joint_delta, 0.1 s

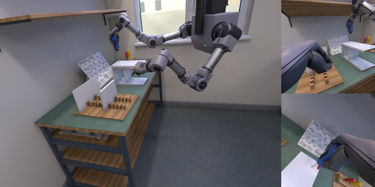R joints 73 12 64 -7 -101 15, 682 -430 1188, 1 0 -100, 87 -49 1, 36, tips 15 22 124, 23 73 125, 5 73 125, -13 72 122, -32 67 109. L joints 34 6 106 62 -88 -1, 583 98 1057, -3 -66 -75, -76 50 -42, 0, tips 14 -39 123, 20 -48 125, 5 -50 124, -11 -51 122, -37 -88 109. Torso joints 417. Base. Camera 789 1060 1417, -17 -87 -47, -96 24 -11

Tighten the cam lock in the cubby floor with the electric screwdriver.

R501500499500500499485t503538485i498479494m500486496r500494499l500500500 L500500499500500500500t501496499i500497500m500501500r500500500l500500500 B500500500
